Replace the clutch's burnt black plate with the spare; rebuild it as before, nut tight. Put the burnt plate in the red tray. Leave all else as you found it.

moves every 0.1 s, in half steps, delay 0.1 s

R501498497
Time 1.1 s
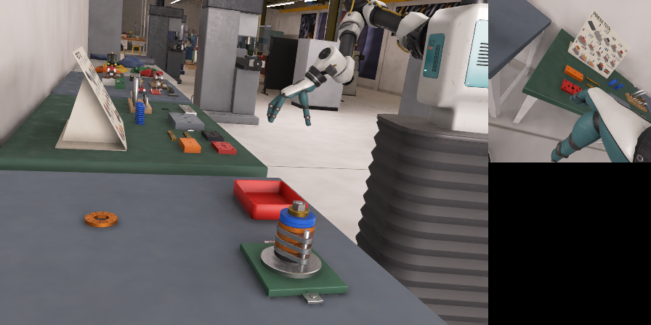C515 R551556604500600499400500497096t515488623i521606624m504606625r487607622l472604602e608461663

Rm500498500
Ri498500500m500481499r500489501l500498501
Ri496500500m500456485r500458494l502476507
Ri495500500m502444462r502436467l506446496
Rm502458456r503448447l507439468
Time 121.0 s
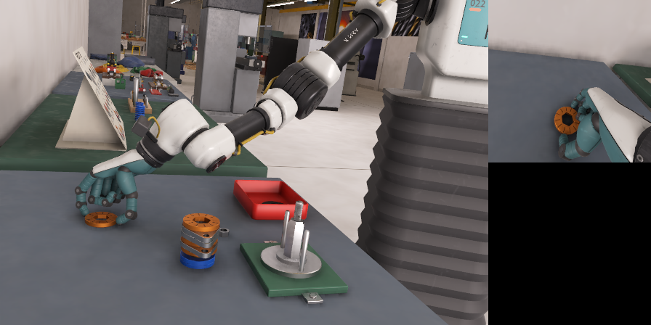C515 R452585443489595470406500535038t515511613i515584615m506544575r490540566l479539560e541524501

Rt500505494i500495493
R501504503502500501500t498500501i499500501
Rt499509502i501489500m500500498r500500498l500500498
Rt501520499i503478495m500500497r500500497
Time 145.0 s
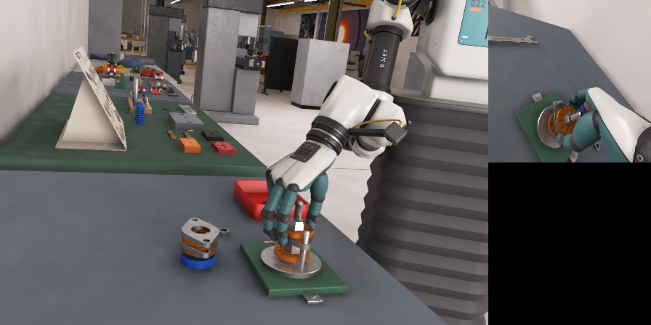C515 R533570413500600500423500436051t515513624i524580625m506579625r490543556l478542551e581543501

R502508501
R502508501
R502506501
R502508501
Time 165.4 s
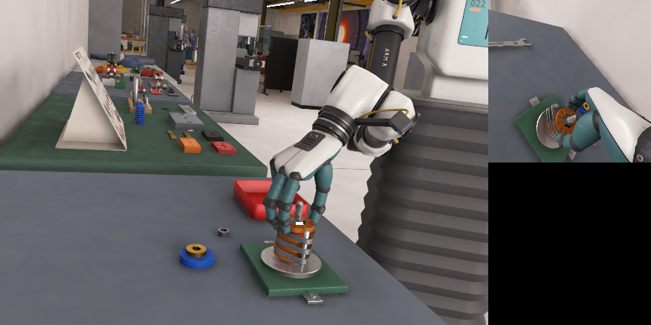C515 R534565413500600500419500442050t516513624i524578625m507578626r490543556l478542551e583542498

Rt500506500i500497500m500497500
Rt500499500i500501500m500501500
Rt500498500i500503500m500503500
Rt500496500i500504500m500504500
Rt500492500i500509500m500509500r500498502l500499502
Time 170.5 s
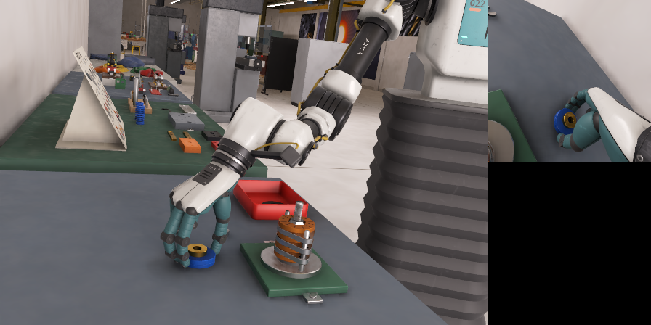C515 R497582413500600500426500433049t515513625i524577626m506577625r490540566l479539559e557534499

Rr500500497
Rt501519497i499490499m500489498r500500497l501501497
Ri499490498
Rr500500497l500500498
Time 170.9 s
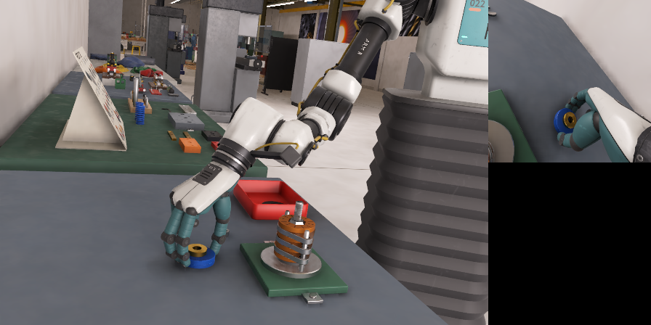C515 R497583413500600500426500433046t515515625i524576626m506576625r490540562l479539555e557534499

Rr500500497l500500498
R502494501
R502484501
R502468501t500520496r500501498l500501498
R504444502
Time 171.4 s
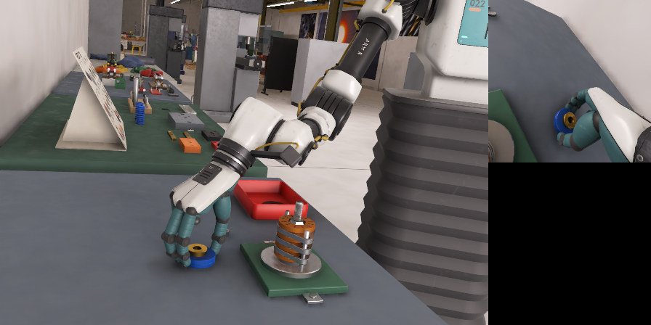C515 R497582413500600500426500433046t515515625i524575625m506576626r490540558l479540553e556534499

R505424502
R510402502r499501499l500501499
R513386500
R525380498
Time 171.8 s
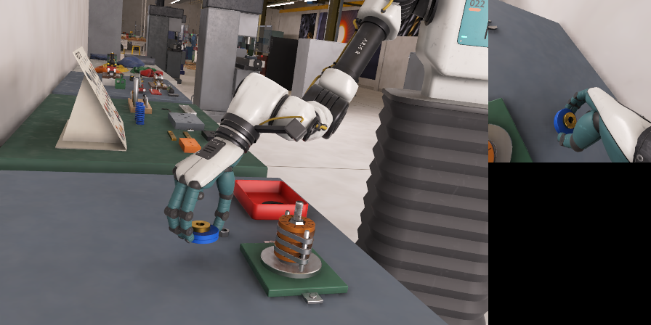C515 R498567413500600500426500433046t514515624i524575625m506576626r490541557l478541551e553533500

R538390500r500502499l500501500
R548414500501498498500
R559442501
R573470498
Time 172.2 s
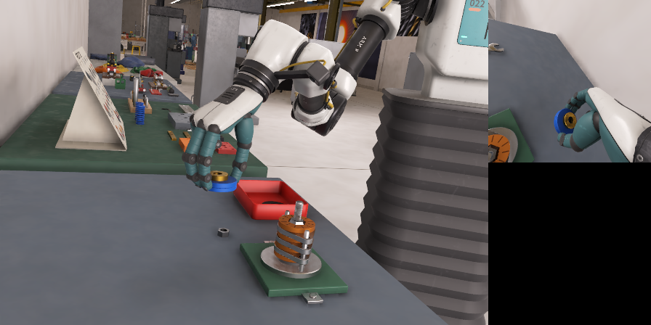C515 R505549413500600500426500433046t514515624i524575625m506576626r490543556l478542551e554532497

R586484500
R599496499
R604502499
R590510499
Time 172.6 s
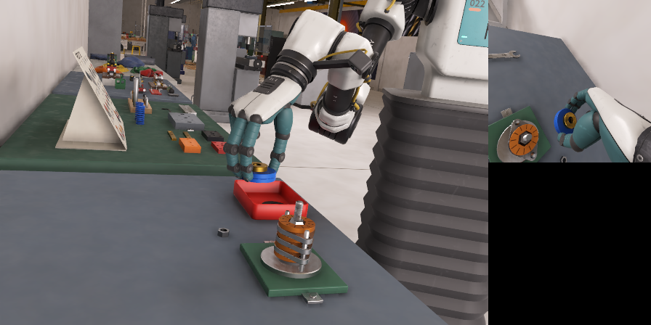C515 R519547413500600500426500433046t514515624i524575625m506576626r490543556l478542551e564536495

R566516499
R539520502t502520497m499489497
R522522501
R510514502
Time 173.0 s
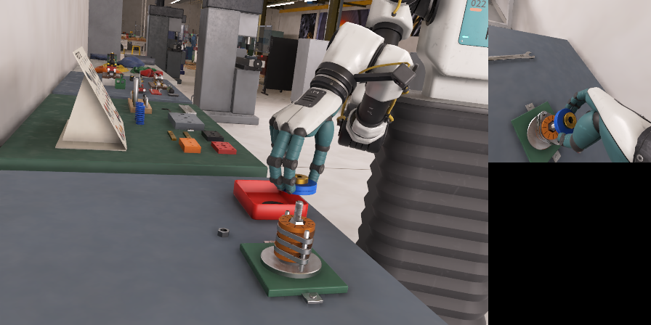C515 R533551413500600500426500433046t515515624i524575625m506576626r490543556l478542551e578540495

hold
hold
hold
hold
R504496500502500501500
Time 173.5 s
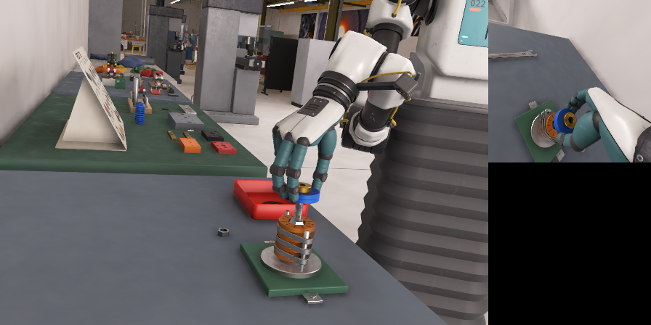C515 R534553413500600500426501433046t515515624i524575625m506576626r490543556l478542551e579540495

R505498498504500502500
R505502498
R502506501
R501508503
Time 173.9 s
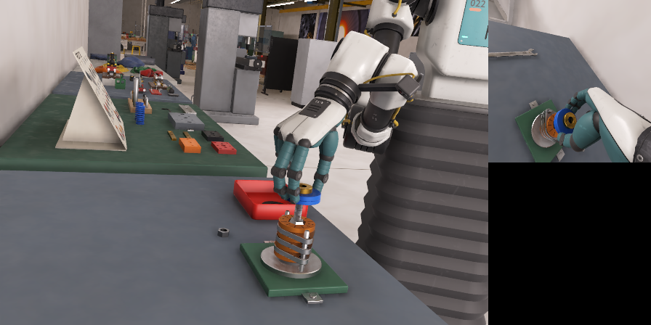C515 R534553412500600502426501433046t515515624i524575625m506576626r490543556l478542551e580540494

R501508503
R504508502
R504508502
R504510502
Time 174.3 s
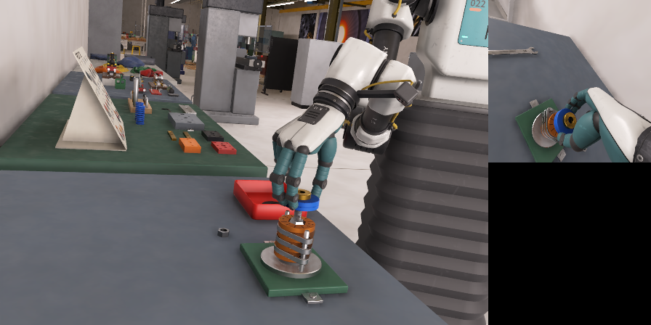C515 R534556412500600502426501433046t515515624i524575625m506576626r490543556l478542551e580540495

R504512502
R502494501500500500500
hold
R504482500
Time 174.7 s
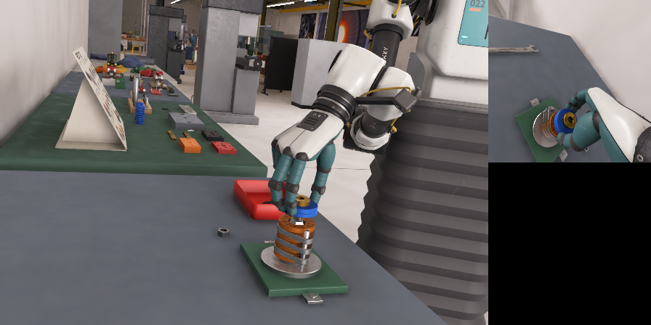C515 R534558413500600502426501433046t515515624i524575625m505576625r490543556l478542551e580541496

hold
Rt500520497
hold
hold
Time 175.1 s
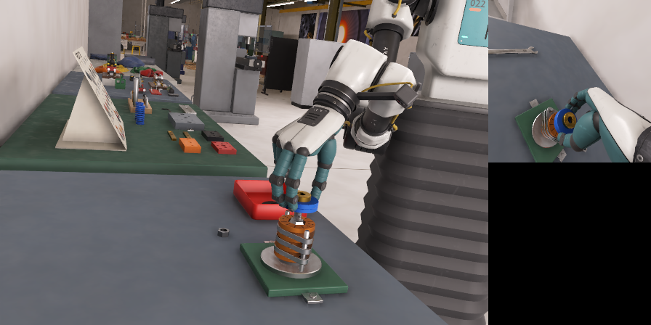C515 R534556412499600502426501433046t514515624i524575625m505576625r490543556l478542551e580540495

R504490502
R504484502
hold
hold
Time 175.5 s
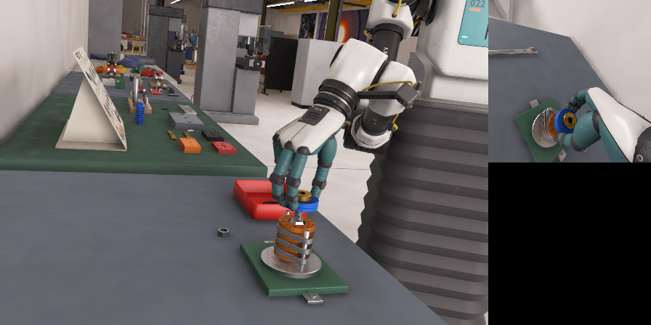C515 R534555412500600502426501433046t514515624i524575625m505576626r490543556l478542551e580540495

hold
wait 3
R501494503
Rt503520497i500492499
hold
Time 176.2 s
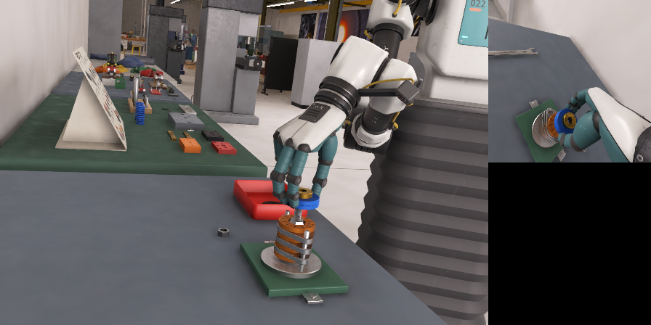C515 R534554412500600502426501433046t514515624i524575625m505576626r490543556l478542551e580540495

hold
R502496501
R499498502
R497500501
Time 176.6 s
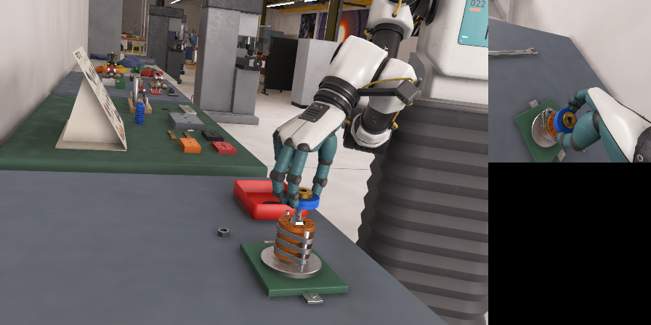C515 R534555412500600502426501433046t515515625i525575625m506576626r490543556l478542551e580540495

R499504502
R502506501
R504508502
R502508501
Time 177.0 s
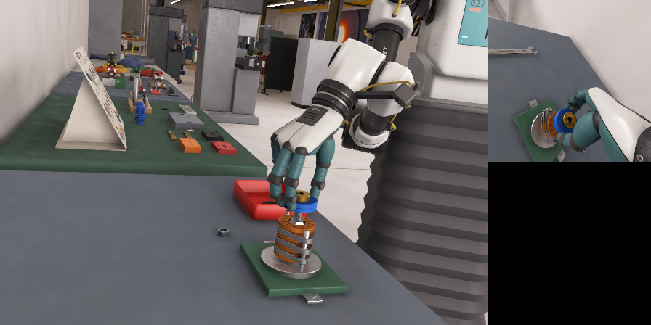C515 R533556412500600502426501433046t515515625i525575625m506576626r490543556l478542551e580540496

R502508501
R502508501t500520497i498491499
R502508501
R502510501
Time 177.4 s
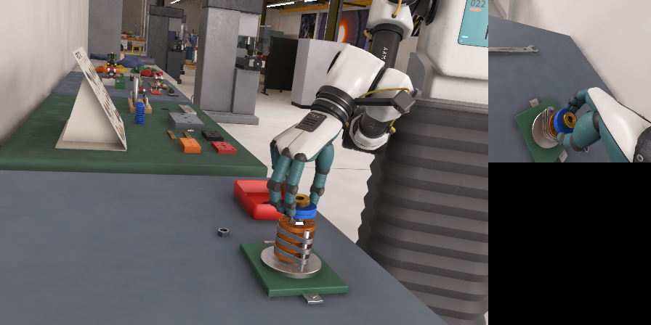C515 R533559412500600502426501433046t515515625i524575626m505576626r490543556l478542551e580541496

R502508501
R504508502
R503508503
R503506503
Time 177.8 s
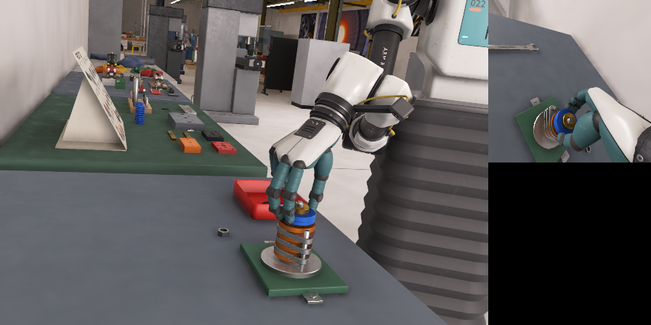C515 R533561412500600502426501433046t515515625i524575626m505576626r490543556l478542551e580541497

R502502501
hold
hold
hold
R502496501
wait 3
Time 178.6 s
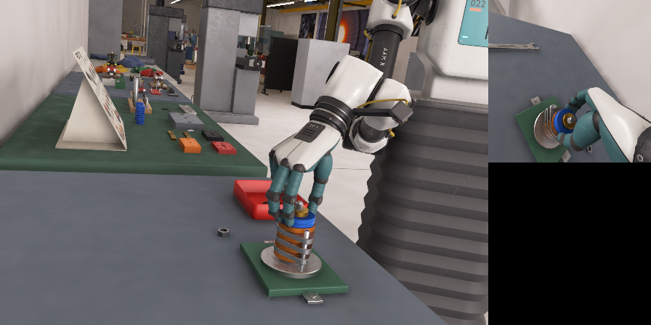C515 R533562412499600502426501433046t515515625i524575626m505576625r490543556l478542551e580541498

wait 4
Rt500514498i500494499m501492498
Rt500504500i500498500m500498500
Rt500499500i500501500m500501500
Rt500497500i499504500m499504500
Rt500496500i500507500m500506500
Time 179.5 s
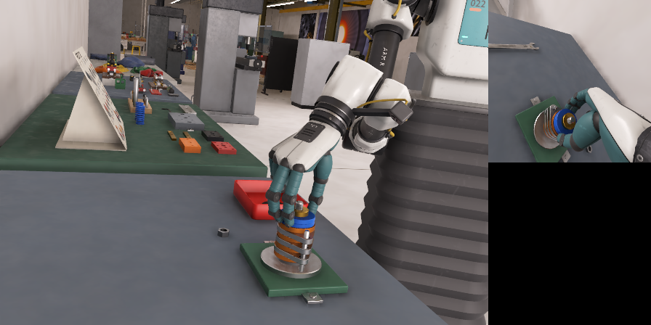C515 R533562412499600502426501433049t515512625i524576626m506577626r490543556l478542551e580541498

Rt500490499i500513499m500512499r500499502l500500503
Rt500493500i500510500m501509500r500498506l501498505
Rt500497500i500505500m501505500r500498504l501497506
R502492501r500498506l501499503
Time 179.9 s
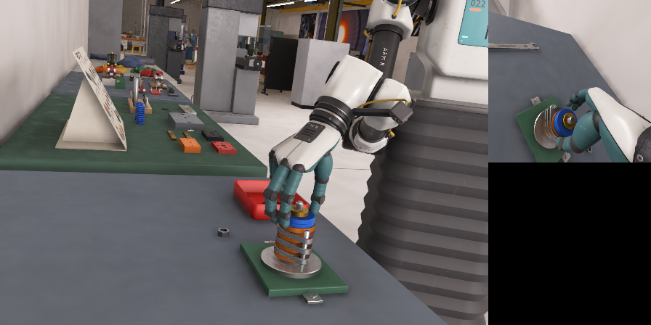C515 R533562412500600502426501433069t514504624i524588625m506588625r490541560l478541554e580541498

R502480501r500499505l500500502
R502464501l500500502
R504456502
R504458502r500500501
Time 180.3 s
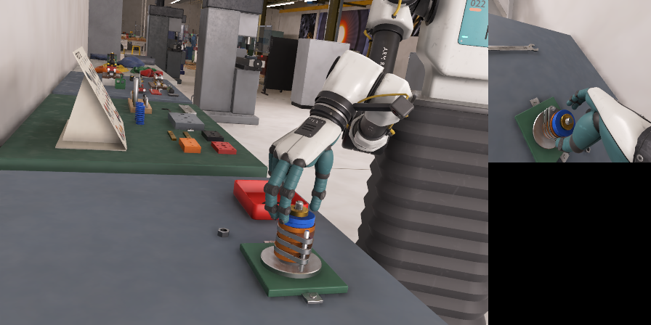C515 R533559412500600502426501433068t514505625i524588626m506588626r490540565l478540557e580541497

R502472501r500500501l501500501
R502486501
hold
Rl500499501
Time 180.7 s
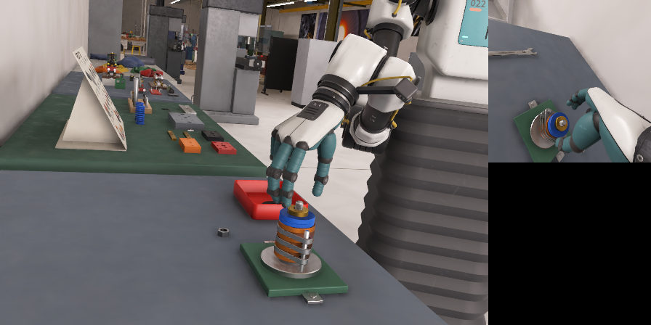C515 R533554412500600502426501433068t514506625i524588626m506588626r490540566l479540559e579540495

hold
hold
hold
R504498502
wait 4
Rt501498500i499503500m499493498
Rt500492500i496509500m499474488
Rt501486499i494515499m499461469
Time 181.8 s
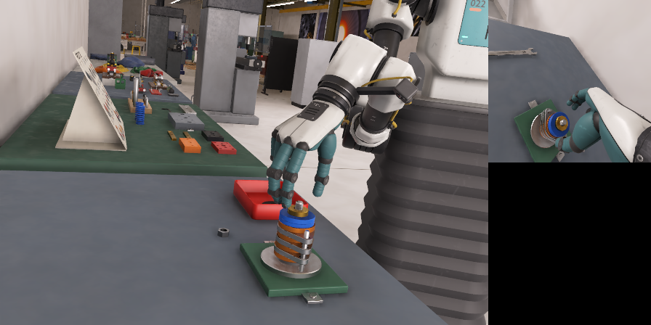C515 R533554412500600502426501433067t515503625i522592626m506578622r490540566l479539560e579540495

Rt500485498i493514498m500465457
Rm501481466
hold
Rt500498500m501498493
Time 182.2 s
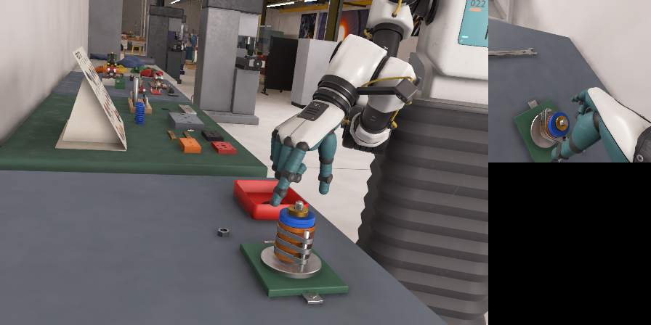C515 R533554412500600502426501433071t515489623i516606624m506543579r490540566l479539560e579540495

Rm500500495
Rm500501496
R494492508500498500500t500515501i499489501
R481486522500496500500t500514501
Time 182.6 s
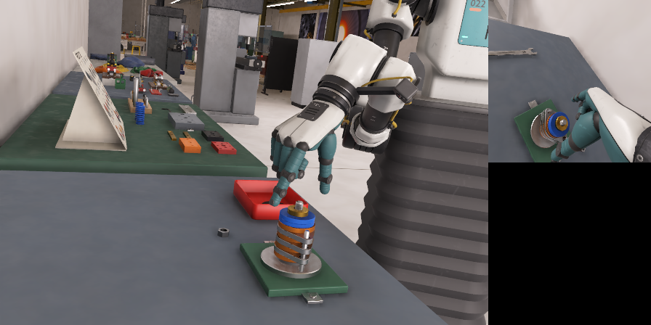C515 R533554412500600502426501433071t515488623i516605624m506543575r490540566l479539560e579540495

R460484545498496499500t500512500i500487500
R438488569498496499500t500508496i500487490
R424498584498494499500t501511489i501486484
R420510589500492500500t501512483i501489484
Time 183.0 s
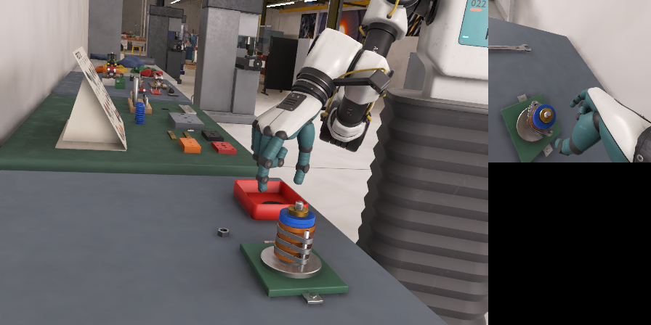C515 R522552424500600501428500430040t515508621i515582616m506544574r490540566l479539560e563540509

R427532583500492500500t501509486i502490491
R436556572500492500500t500511492i501491497
R451580555498492499500t499502498i500499499l500500499
R467598538498492499500t500506498i500496498m500500498r500500498l500501498
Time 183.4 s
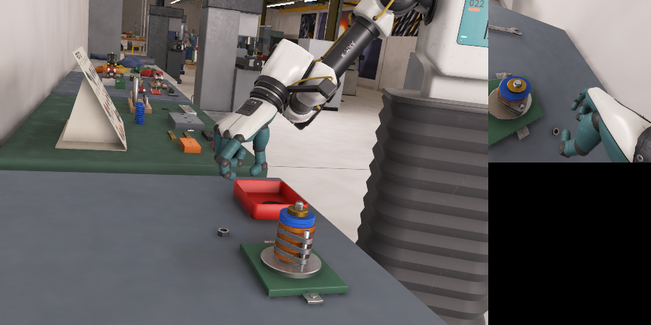C515 R509563438500600501433501426023t516520607i517572607m506544574r490540566l479539560e544532532

R481596522498492499500t500502499i500498500m500499500r500501500l501500500
R493580510t501503500m500500501r500500501
R499550502499498502500t501502500m500500501r500500501l500500501
R502524501t500501500i500499500
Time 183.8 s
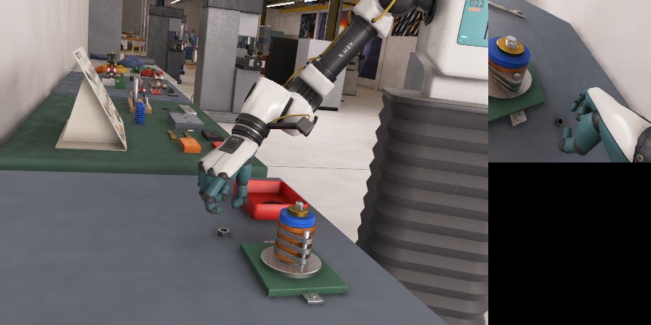C515 R506579441501600500435500424019t517523606i517570607m506543574r490540566l479539560e548534536

Rt500505499i501495499m500500498r500500498l500500498
R500498500t500501500i500498500m500500499r500500499l501500500
Rt501504499i501495499m500500498r500500498l501500499
Rt500499501i499503501m500500501r500500501l500500501
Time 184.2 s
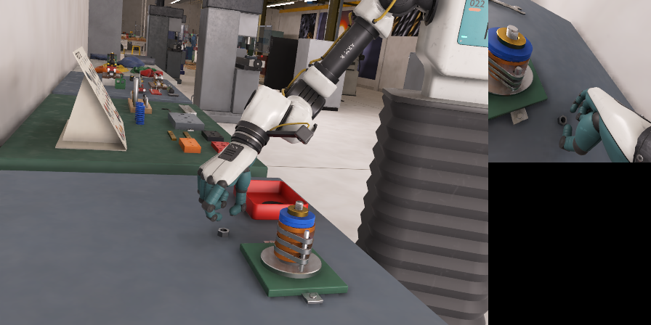C515 R506580441500600500435500424015t517526606i517567607m506543573r490540565l479539559e548534536

hold
hold
Ri500501500
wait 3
R503510499500498500500
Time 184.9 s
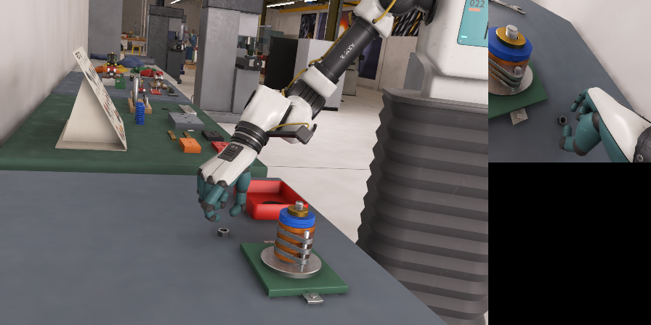C515 R506580441500600500435500424017t517525607i517570608m506543574r490540566l479539559e548534536

R503524497
R503534499
R503532499
R502524501
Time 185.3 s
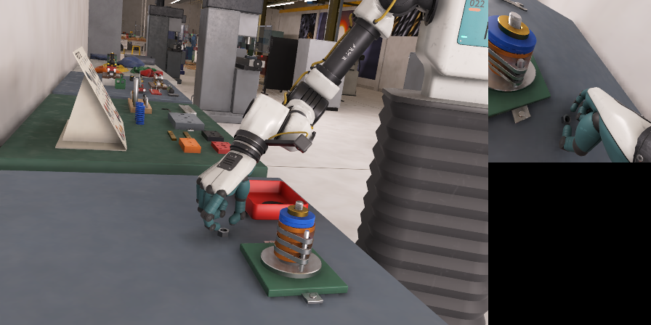C515 R506585441500600500436500423017t517525607i517570608m506543574r490540566l479539559e551536535

R501514498
R503506499
R503502499
hold
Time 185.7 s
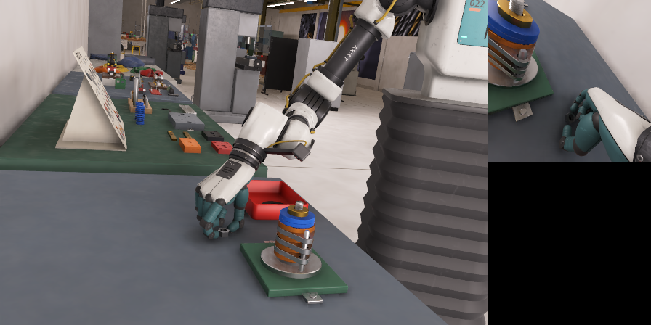C515 R506588441500600500436500423017t517525606i517569607m506543574r490540566l479539559e552537535

hold
Rt501505500i500495501
hold
hold
Ri500495500
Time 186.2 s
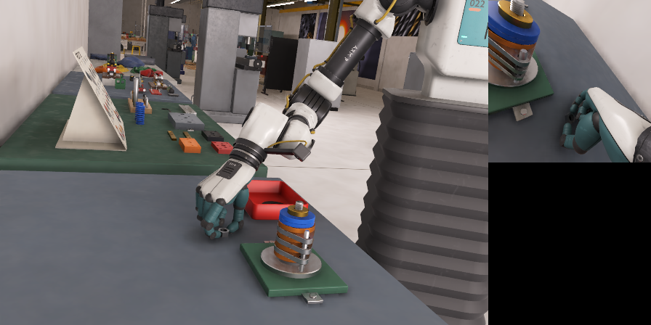C515 R506588441500600500436500423011t517529607i517565608m506543574r490540566l479539559e552537535

Ri501495500
Rt500497500i501495500
Rt500498500i500500501
Rt500502499i500499499m500500499r500500499l500500499
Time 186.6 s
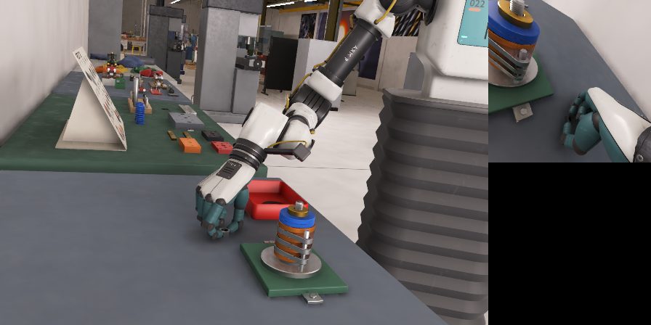C515 R506588441500600500436500423009t517528606i518561608m506543574r490540566l479539559e552537535

Rt500505498i500497498m500500497r500500497l501500497
Rt500505498i500496498
Ri501495499m500500497r500500497l501501497
Rt500503499m500500497r500500497l501501497
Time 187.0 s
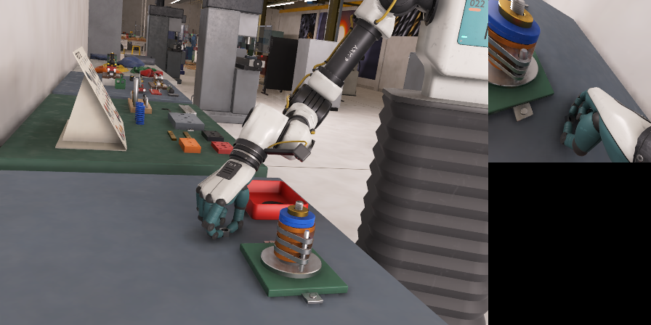C515 R506588441500600500436500423007t518531606i518561607m506543571r490540563l479539557e552537535

Rm500500497r500500497
Rm500500497r500500497l500500498
hold
Rm500500497r500501497l500500498
R500494500
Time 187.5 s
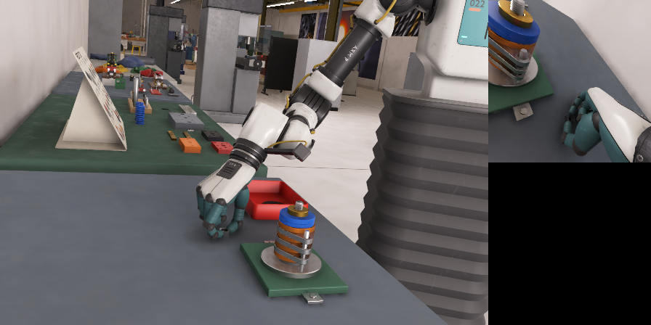C515 R506588441500600500436500423006t518531606i518561608m506544567r490540559l479540554e552537535

R500486500m500500497l500501498
R501476498m500501498r499501498
R503470499
R504478500
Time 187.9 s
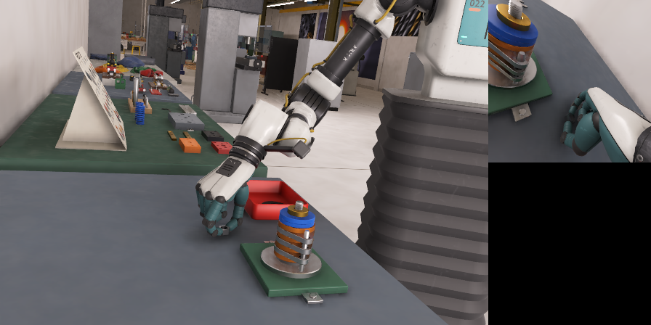C515 R506586441500600500436500423006t518531606i518561608m506544564r490541557l479541552e551536535

Rm500501499r500502499l500501499
R503496499
hold
hold
R500478500500494500500
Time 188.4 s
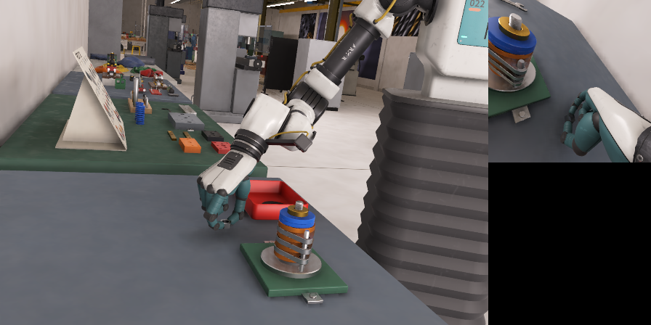C515 R506583441500600500436500423007t518531606i518561608m506545563r490543556l478542550e550536536

R501460498500488500500
R503444499500476500500
R503444497500466500500
R504444495500458500500
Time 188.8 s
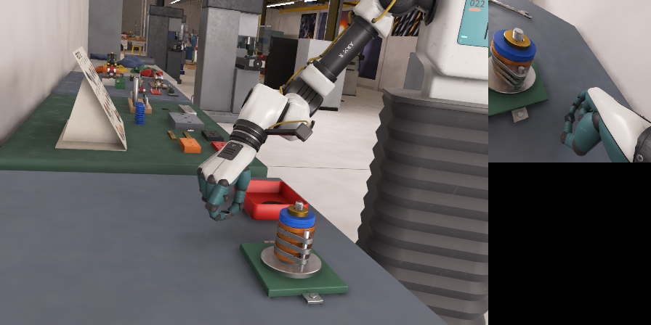C515 R506576441500600500444500417007t518531606i518561608m506545563r490543556l478542550e543530539

R506446492500456500500
R510450492500456500500
R512452488500456500500
R513456486500456500500
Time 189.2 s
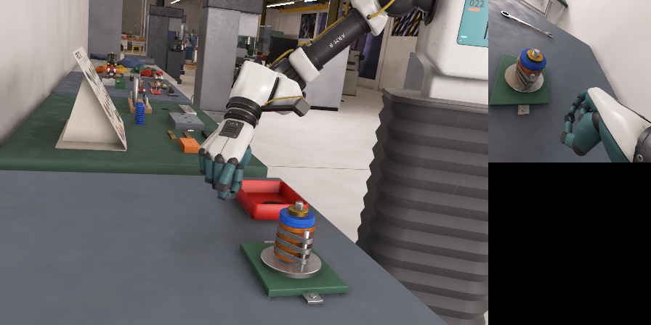C515 R508567440500600500470500404007t518531606i518561608m506545563r490543556l478542550e532519541

R514458484500456500500
R515460482498456499500
R516464483501456498500
R520468480501456498500
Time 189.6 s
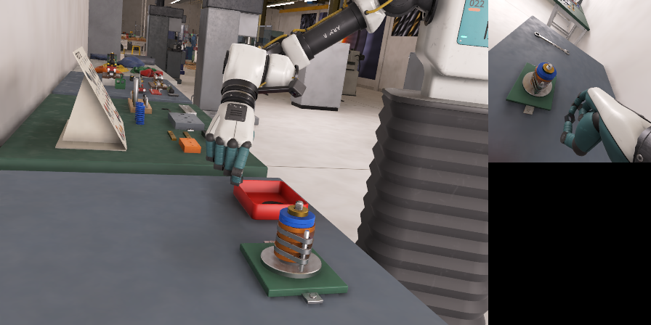C515 R510560437500600499499499400007t518531606i518561608m506545563r490543556l478542550e525512539

R523472479500456500500
R524474476498456499500
R524476476500456500500
R527480475500456500500
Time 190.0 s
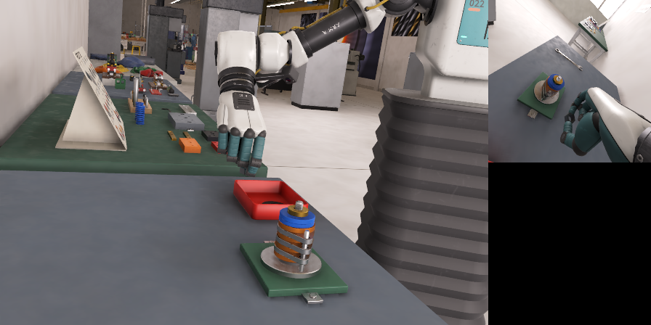C515 R513555433500600499525499403007t518531606i518561608m506545563r490543556l478542550e525512534

R530484472500456500500
R531486470500458500500
R532488468500458500500
R535492467500458500500
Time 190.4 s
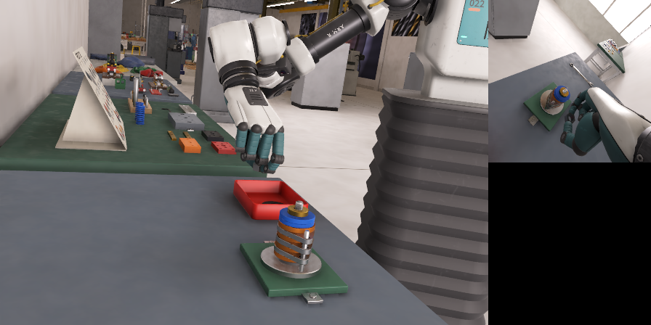C515 R519552427500600499555499416007t518531606i518561608m506545563r490543556l478542550e530519518

R539494463500456500500
R542498460502456501500
R543502458502456501500
R542506460500456500500
